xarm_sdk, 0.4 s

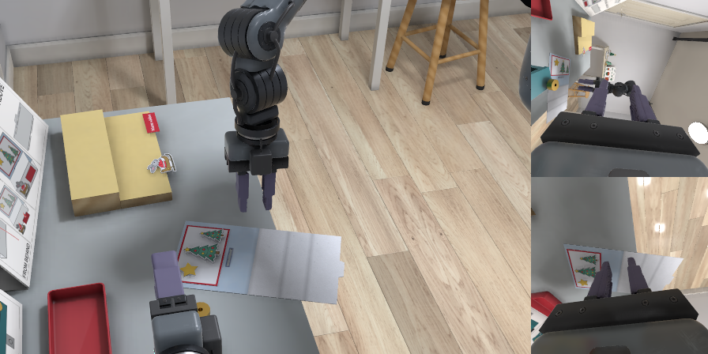R 337 -376 65, 5 13 -99, -100 4 -4, 30. L 512 -80 242, -1 -100 0, 0 0 100, 41. Camera 550 529 911, -19 -74 -65, -97 23 2
right.set_servo_cartesian([337.4, -375.9, 64.9, -177.7, 7.7, -92.2])
right.set_gripper_position(275)
left.set_servo_cartesian([512.0, -79.9, 241.6, 90.2, -0.1, -0.6])
left.set_gripper_position(366)

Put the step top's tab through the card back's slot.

right.set_servo_cartesian([300.1, -374.9, 67.8, -164.1, 22.0, -73.0])
left.set_servo_cartesian([512.0, -79.8, 241.4, 90.1, -0.2, -0.5])
